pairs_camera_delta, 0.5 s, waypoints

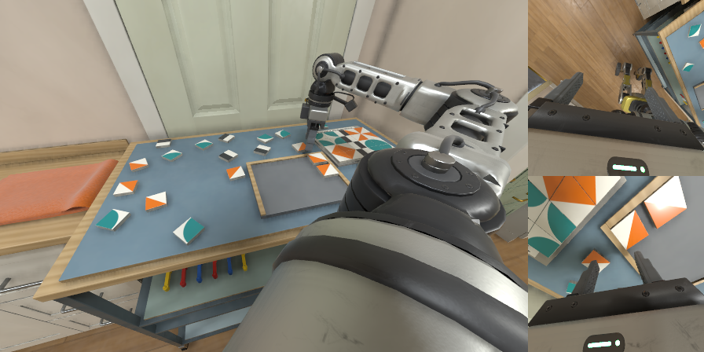R 148 -115 578, -6 75 66, -19 64 -74, 63. L -422 58 -144, 0 76 66, 59 -53 61, 110. Base. Head -54 41. Camera 368, 0 -76 -66

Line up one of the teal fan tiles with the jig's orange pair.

R: position x=-55 y=-78 z=+98 rotation rx=+2.7 ry=+20.9 rz=+24.0 grip=-1 | L: position x=-1 y=+0 z=+1 | base forward=-1 left=+0 turn_left=+0.0 | head pan=+0.2 tilt=-0.1
